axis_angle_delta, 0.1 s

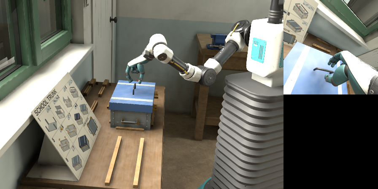R 618 -239 217, -2 -1 -100, 67 -74 0, 32, tips 15 23 124, 23 70 125, 6 70 125, -10 40 66, -22 39 60. Base. Camera 1259 1123 765, -41 -83 -38, -90 43 4

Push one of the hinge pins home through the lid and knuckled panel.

position: 0.0 0.0 0.2; gripper: 3.2; thumb: 0.0 0.0 0.0; index: 0.0 0.0 0.0; middle: 0.0 0.0 0.0; little: 0.0 0.0 0.0
base: 0.0 0.0 0.0
